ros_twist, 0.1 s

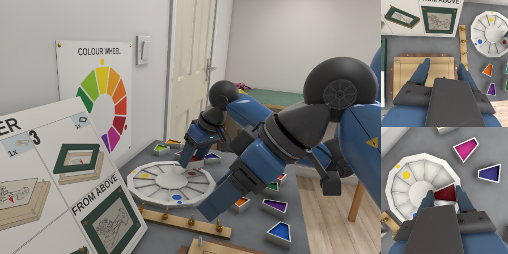R 530 -329 857, 29 -29 -91, -70 -71 0, 55. L 490 24 957, 51 -24 -82, -42 -91 0, 70. Base. Camera 545 393 1182, -1 -95 -30, -100 -2 7

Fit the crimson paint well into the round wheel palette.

right_twist: {linear: {x: -0.002, y: -0.003, z: -0.062}, angular: {x: 0.00, y: 0.00, z: -0.05}}
right_gripper: {position: 0.044}
left_twist: {linear: {x: 0.000, y: 0.000, z: 0.000}, angular: {x: 0.00, y: 0.00, z: 0.00}}
left_gripper: {position: 0.070}
cmd_vel: {linear: {x: 0.000, y: 0.000}, angular: {z: 0.00}}
